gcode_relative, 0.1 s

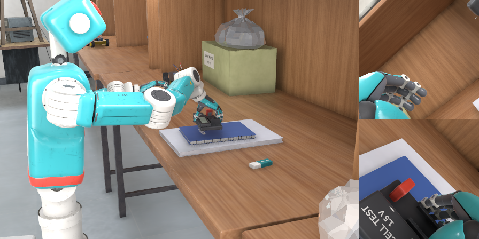R 467 68 71, -3 22 -97, 100 -3 -4, 63, tips 11 -9 81, 13 66 83, 2 65 83, -8 65 81, -18 61 71. L 380 223 121, 78 -22 -58, -61 -10 -79, 30, tips 10 -11 82, 14 -51 83, 2 -51 82, -9 -52 80, -18 -53 72. Camera 9 -1139 456, 28 92 -29, 95 -30 -3

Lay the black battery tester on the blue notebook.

T1 G91 G1 X0.9 Y3.6 Z-2.9 A0.0 B0.0 C0.0 S49.9
T2 G91 G1 X0.0 Y0.0 Z0.0 A0.0 B0.0 C0.0 S30.1
